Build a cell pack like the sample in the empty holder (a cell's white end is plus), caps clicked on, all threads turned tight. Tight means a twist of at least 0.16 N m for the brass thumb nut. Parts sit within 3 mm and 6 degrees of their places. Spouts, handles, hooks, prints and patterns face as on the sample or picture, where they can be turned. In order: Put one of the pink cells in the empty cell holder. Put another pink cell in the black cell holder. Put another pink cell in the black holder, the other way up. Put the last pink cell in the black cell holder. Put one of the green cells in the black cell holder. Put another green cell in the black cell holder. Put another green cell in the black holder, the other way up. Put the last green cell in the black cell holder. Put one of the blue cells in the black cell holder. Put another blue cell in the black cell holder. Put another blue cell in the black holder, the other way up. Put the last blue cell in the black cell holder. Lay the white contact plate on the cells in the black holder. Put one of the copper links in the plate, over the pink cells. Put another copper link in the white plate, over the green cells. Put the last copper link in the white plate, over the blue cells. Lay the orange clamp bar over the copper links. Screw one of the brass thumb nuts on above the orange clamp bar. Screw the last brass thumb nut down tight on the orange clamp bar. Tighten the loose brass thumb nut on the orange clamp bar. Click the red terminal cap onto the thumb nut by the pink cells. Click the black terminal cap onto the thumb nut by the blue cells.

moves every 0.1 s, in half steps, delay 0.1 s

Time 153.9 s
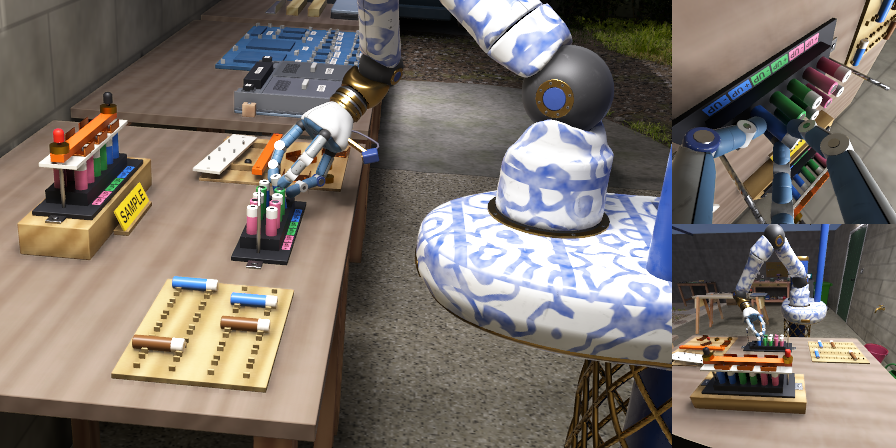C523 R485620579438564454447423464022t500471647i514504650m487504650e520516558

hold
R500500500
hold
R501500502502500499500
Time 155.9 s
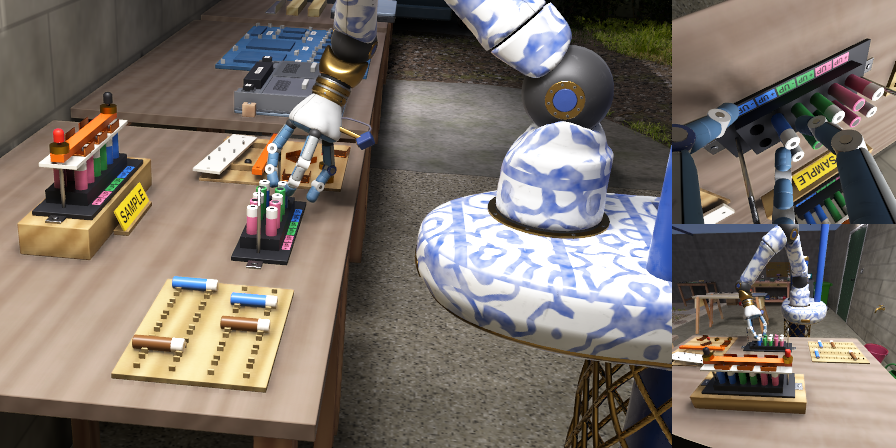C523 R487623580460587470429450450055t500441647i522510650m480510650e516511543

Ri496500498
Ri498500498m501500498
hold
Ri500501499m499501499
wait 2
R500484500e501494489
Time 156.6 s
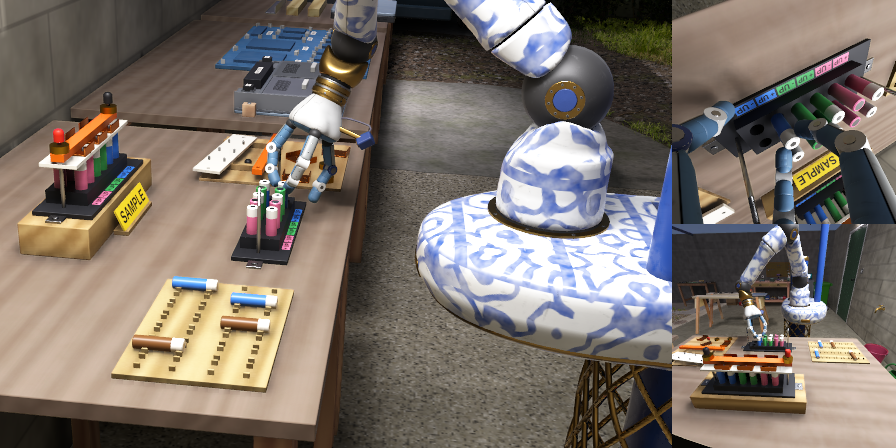C523 R487623580460587470429450450052t500439647i518510647m482510647e516511543

R499464498500502497500
R498438494502506496500
R497420490503512495500
R490420472508518491500
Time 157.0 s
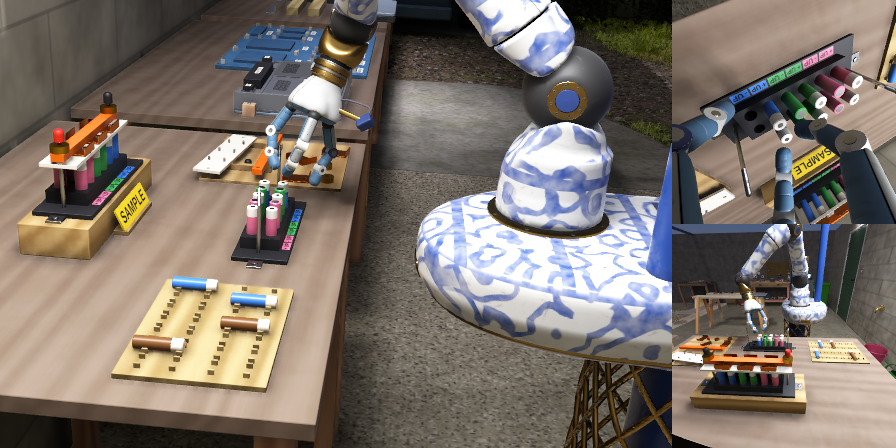C523 R486611579462588473426453453053t500438647i518510647m482510647e521503536

R480430450510522487500
R468454423509524485500e538460404
R460474403507524484500e533474401
R454488393507524484500e528486405
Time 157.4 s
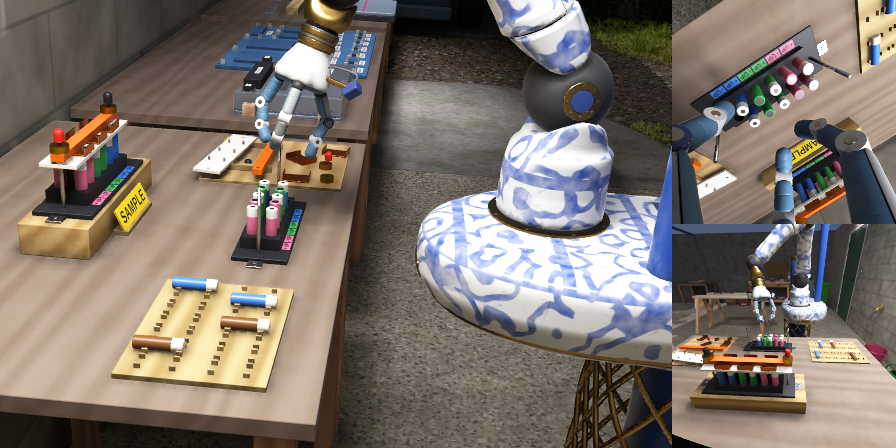C523 R481601564468594485414465464053t500438647i518510647m482510647e531494516

R452494387507526484500e521498406
R452502390506526485500e506512405
R451514395505526483500e488530409
R448534401505526483500e469550412
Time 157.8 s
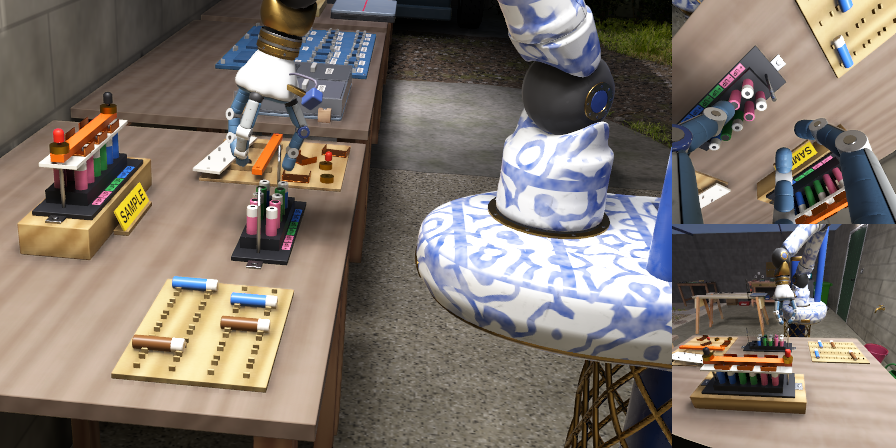C523 R473601544477597494405476477053t500438647i518510647m482510647e533494501

R448550408503524485500e457564419
R448560414500524484500e452574428
R450564419500524484500
R458562429501522486500
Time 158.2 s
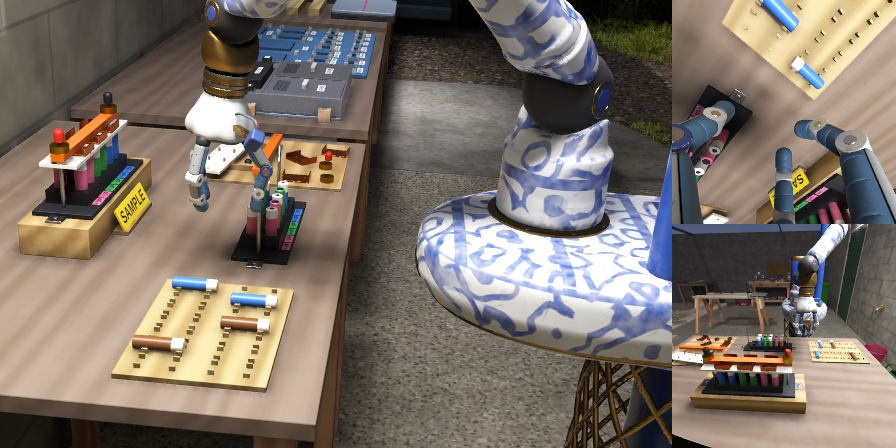C523 R461614522492600500400492497053t500438647i518510647m482510647e522512479

R468556438500518487500
R479544455498514491500
R486530473498510494500
R494514487
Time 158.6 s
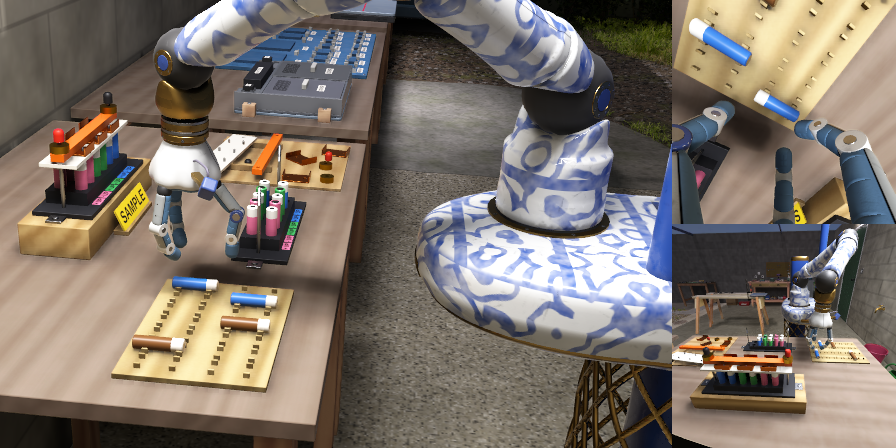C523 R456624513500600501400500508053t500438647i518510647m482510647e518521475

hold
hold
hold
hold
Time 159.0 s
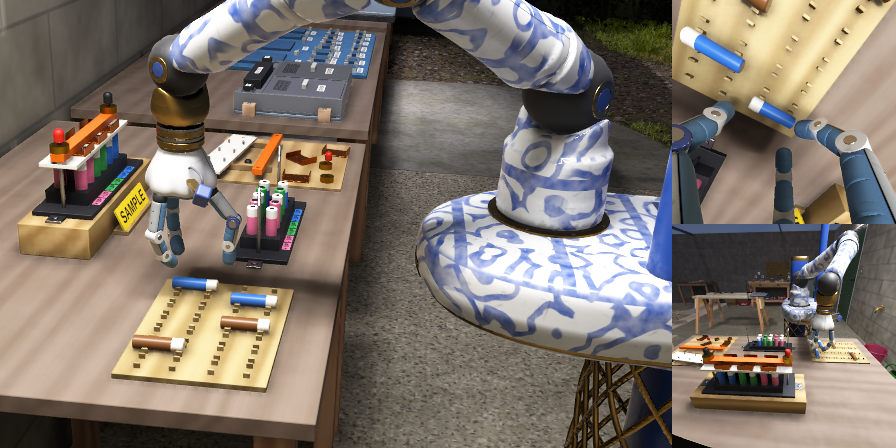C523 R456625512500600500400500509053t500438647i518510647m482510647e517523474

hold
R499514498
R499530496
R497532497e491522495
R497524500
